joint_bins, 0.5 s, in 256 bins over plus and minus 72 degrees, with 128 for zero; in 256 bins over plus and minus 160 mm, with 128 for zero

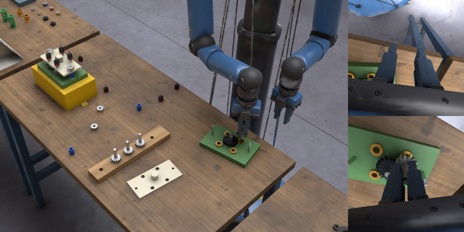R joints -46 3 105 0 -107 38, 337 47 92, 0 0 -100, -14 99 0, 11. L joints -15 -28 134 0 -106 -10, 252 170 107, 0 0 -100, 43 90 0, 30. Torso joints 804. Base. Camera 1497 181 1215, -69 -24 -68, -32 95 0

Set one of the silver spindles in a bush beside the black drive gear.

128 128 125 128 131 128 1 128 128 128 128 128 128 82 128 128 128 128
